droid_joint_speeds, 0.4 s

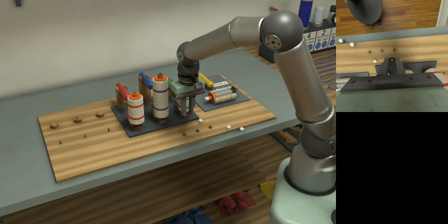R joints -37 23 -57 111 23 58 15, 481 -74 112, 0 0 -100, 71 71 0, 19. Torso joints 466. Base. Camera 144 995 825, 30 -79 -54, -94 -35 -1

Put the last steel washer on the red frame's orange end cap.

[0.12, 0.25, 0.07, -0.77, 0.08, 0.56, 0.20, 0.90, -0.001, 0.000, 0.000, 0.000]
